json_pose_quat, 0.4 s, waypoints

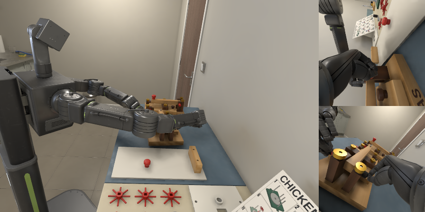R 555 -418 953, 0 32 -95, 59 76 26, 0, tips 11 36 103, 16 43 106, 6 37 55, -9 35 49, -18 34 45. L 453 -335 947, 55 -43 -72, 39 89 -24, 0, tips 14 -33 104, 20 -41 105, 4 -34 100, -8 -34 51, -18 -34 46. Base. Camera -196 -895 1469, 70 59 -41, 67 -74 10
{"right": {"position": [0.555, -0.418, 0.953], "rotation": [0.050, -0.307, -0.938, -0.156], "gripper": 0.000, "thumb": [0.011, 0.036, 0.103], "index": [0.016, 0.043, 0.106], "middle": [0.006, 0.037, 0.055], "ring": [-0.009, 0.035, 0.049], "little": [-0.018, 0.034, 0.045]}, "left": {"position": [0.453, -0.335, 0.947], "rotation": [0.327, 0.145, 0.916, -0.182], "gripper": 0.000, "thumb": [0.014, -0.033, 0.104], "index": [0.020, -0.041, 0.105], "middle": [0.004, -0.034, 0.100], "ring": [-0.008, -0.034, 0.051], "little": [-0.018, -0.034, 0.046]}, "base": [0.000, 0.000, 0.000]}

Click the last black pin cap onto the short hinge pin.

{"right": {"position": [0.567, -0.425, 0.969], "rotation": [0.056, -0.302, -0.939, -0.156], "thumb": [0.014, 0.052, 0.097], "index": [0.018, 0.025, 0.097], "middle": [0.006, 0.038, 0.054], "ring": [-0.009, 0.036, 0.047], "little": [-0.018, 0.035, 0.043]}, "left": {"position": [0.444, -0.325, 0.964], "rotation": [0.328, 0.145, 0.916, -0.182], "thumb": [0.013, -0.037, 0.102], "index": [0.019, -0.038, 0.104], "middle": [0.005, -0.041, 0.105], "little": [-0.017, -0.034, 0.046]}}
